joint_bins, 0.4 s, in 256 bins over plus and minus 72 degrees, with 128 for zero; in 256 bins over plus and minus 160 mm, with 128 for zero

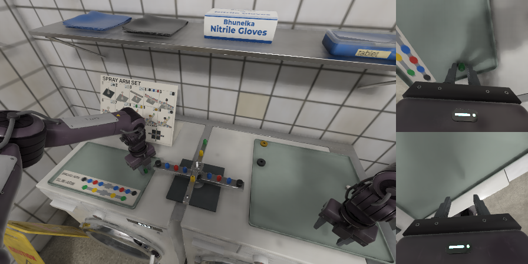R joints 105 79 -128 115 -68 -7 -17, 369 -368 77, 0 0 -100, -63 -77 0, 55. L joints 87 34 -120 65 -60 10 0, 568 287 21, 0 0 -100, 82 -57 0, 25. Torso joints 813. Base. Camera 139 8 679, 72 8 -69, 11 -99 0

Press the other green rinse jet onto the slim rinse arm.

128 128 128 128 128 128 128 127 129 129 128 129 127 128 126 0 128 128 128 128
